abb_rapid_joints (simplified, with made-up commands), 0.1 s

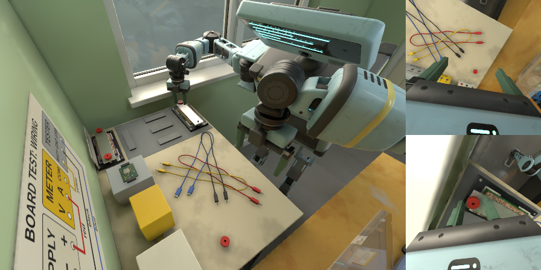R joints 105 108 -77 126 -87 86 164, 303 -507 49, 0 1 -100, -56 83 1, 41. L joints 147 23 -92 95 -64 97 -107, 469 74 234, 0 0 -100, 0 100 0, 110. Torso joints 361. Base. Camera 781 206 606, -48 -54 -69, -74 67 0
T_ROB_R: MoveAbsJ [105.3,107.6,-76.8,125.6,-86.5,86.5,164.3], v10, fine, tool0;
T_ROB_R: g_MoveTo 41.4;
T_ROB_L: MoveAbsJ [147.5,23.4,-91.7,95.5,-64.3,96.5,-106.8], v10, fine, tool0;
T_ROB_L: g_MoveTo 110.0;
Set_torso [360.8];
Set_base [0.0,0.0,0.0];

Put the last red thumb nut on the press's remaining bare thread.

T_ROB_R: MoveAbsJ [105.9,107.6,-74.4,125.5,-84.9,89.0,164.2], v100, fine, tool0;
Set_base [0.0,-0.1,0.0];
